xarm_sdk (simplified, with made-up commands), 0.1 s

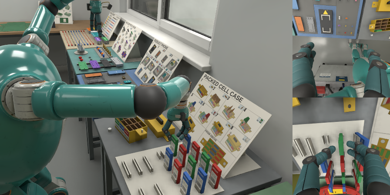R 561 -206 92, 0 0 -100, 100 -1 0, 28, tips 0 -23 145, 12 21 146, -12 23 146. L 371 356 405, 0 -1 -100, 0 -100 1, 126, tips 0 75 145, 12 -74 147, -12 -74 147. Base. Camera 114 -907 696, 35 81 -46, 92 -38 5
right.set_servo_cartesian([560.6, -205.8, 91.9, 179.8, 0.2, 89.3])
right.set_gripper_position(186)
right.move_thumb(0.0, -22.8, 145.2)
right.move_index(11.5, 21.0, 146.4)
right.move_middle(-11.5, 22.6, 146.1)
left.set_servo_cartesian([370.6, 355.8, 405.0, 179.7, -0.2, 0.2])
left.set_gripper_position(850)
left.move_thumb(0.0, 75.1, 145.4)
left.move_index(11.5, -74.0, 146.6)
left.move_middle(-11.5, -74.0, 146.6)
base.move(0.0, 0.0, 0.0)

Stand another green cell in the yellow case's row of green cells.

right.set_servo_cartesian([560.3, -205.9, 91.3, 179.8, 0.2, 89.3])
right.set_gripper_position(136)
right.move_thumb(0.0, -18.8, 145.2)
right.move_index(11.5, 16.0, 146.4)
right.move_middle(-11.5, 18.7, 146.1)
left.set_servo_cartesian([370.3, 355.8, 404.7, 179.7, -0.1, 0.2])
base.move(0.0, 0.1, 0.0)
